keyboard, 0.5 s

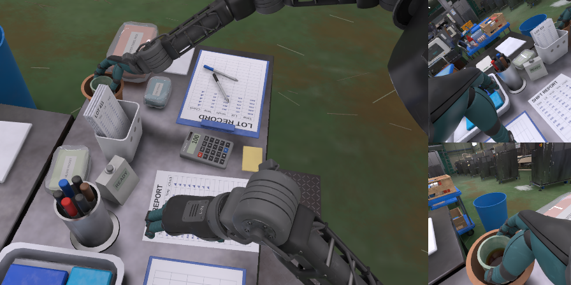R -303 767 773, -58 73 -36, -53 0 85, 63, tips 16 7 125, 24 85 125, 6 84 125, -10 43 55. L -12 579 232, -2 100 4, 97 3 -23, 96, tips 15 12 123, 21 -106 124, 4 -106 125, -13 -107 122. Base. Camera 846, 5 81 59, 100 -6 0

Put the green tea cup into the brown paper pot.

R> d1 f1 w1 z6 thumb -1 -24 1 index 1 14 1 middle 0 12 2
